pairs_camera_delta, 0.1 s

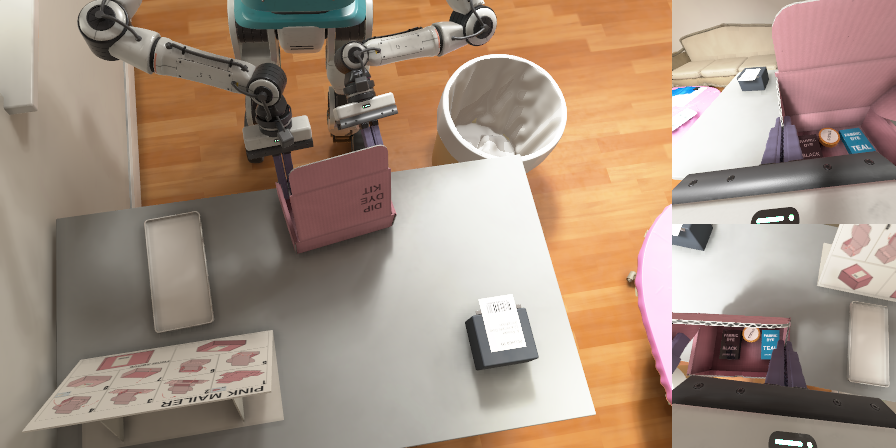R -99 -70 1250, 10 71 70, -98 20 -7, 2. L 101 -109 1302, 27 95 15, -95 29 -14, 2. Base. Camera 2083, 2 -33 -94

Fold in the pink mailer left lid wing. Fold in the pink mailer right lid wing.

R: position x=-8 y=-7 z=+24 rotation rx=-10.8 ry=+0.8 rz=-2.6 grip=-2 | L: position x=+1 y=-2 z=+22 rotation rx=-10.4 ry=+4.5 rz=+0.3 grip=-2 | base forward=+0 left=+0 turn_left=+0.0
